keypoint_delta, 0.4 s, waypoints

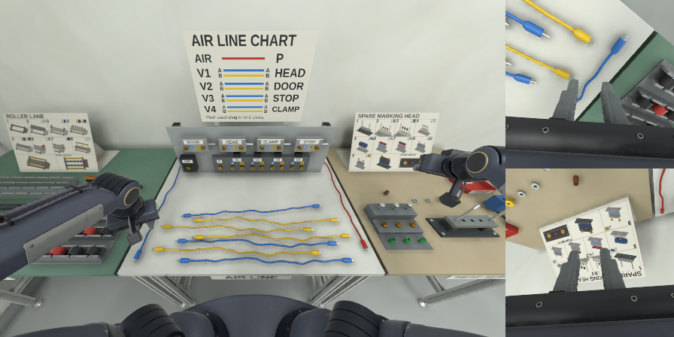R 542 360 393, 30 67 68, -91 0 41, 25. L -348 503 272, -21 97 13, -88 -13 -46, 28. Base. Camera 626, 0 67 74, 100 0 0

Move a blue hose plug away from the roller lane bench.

R505496500496501503496501501 L436486481537511490548502460 B500500500
